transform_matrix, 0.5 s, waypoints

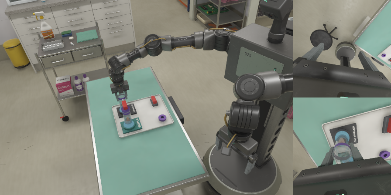R 557 -619 129, 1 0 -100, -93 36 -1, 47. L 586 232 437, 0 0 -100, 0 -100 0, 110. Base. Camera 1049 476 1154, -40 -64 -66, -80 59 -9
right matrix: -0.360 -0.933 0.005 0.557 -0.933 0.360 -0.002 -0.619 0.000 -0.005 -1.000 0.129; gripper: 0.047
left matrix: 1.000 -0.001 0.003 0.586 -0.001 -1.000 -0.004 0.232 0.003 0.004 -1.000 0.437; gripper: 0.110
base: 0.000 0.000 0.000

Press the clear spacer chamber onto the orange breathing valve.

right matrix: -0.358 -0.934 -0.001 0.557 -0.934 0.358 0.000 -0.620 0.000 0.001 -1.000 0.128; gripper: 0.040
left matrix: 1.000 -0.001 -0.001 0.590 -0.001 -1.000 0.000 0.228 -0.001 0.000 -1.000 0.437
